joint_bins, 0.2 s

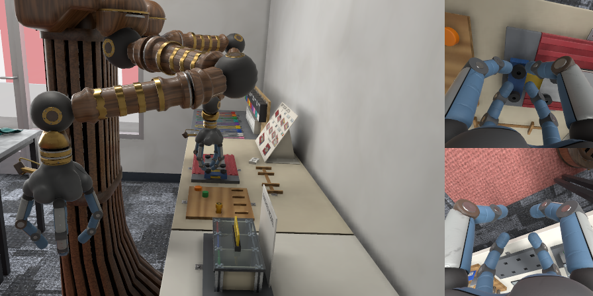R joints 37 87 103 122 100 81 0, 48 -721 198, 0 0 -100, 94 34 0, 60, tips 0 -40 179, 40 0 179, 0 40 179, -40 0 179. L joints 34 96 -137 139 -125 57 -102, 368 147 73, 0 0 -100, -81 58 0, 38, tips 0 29 179, 29 0 179, 0 -29 179, -29 0 179. Torso joints 462. Base. Camera 349 -1459 644, 5 96 -29, 100 -3 5

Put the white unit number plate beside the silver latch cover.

128 128 128 128 128 128 128 78 128 128 128 128 128 128 128 128 128 128 128 128 130 131 130 129 132 128 129 60 128 133 128 133 128 128 129 123 128 124 128 129 128 128 128 128
